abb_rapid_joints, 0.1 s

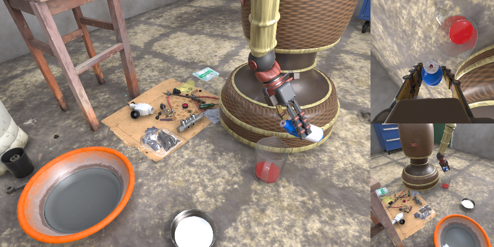R joints -59 70 50 76 -62 -39 91, 64 363 228, -45 34 -83, 31 -81 -50, 53. Torso joints 10. Camera 438 1004 828, 1 -77 -64, -100 4 -6
MoveAbsJ [-59.4,70.4,49.7,75.9,-62.5,-39.3,91.3], vmax, fine, tool0;
g_MoveTo 53.3;
Set_torso [9.6];

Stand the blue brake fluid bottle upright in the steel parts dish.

MoveAbsJ [-59.3,70.4,49.7,75.9,-62.7,-39.3,91.4], vmax, fine, tool0;
g_MoveTo 49.2;
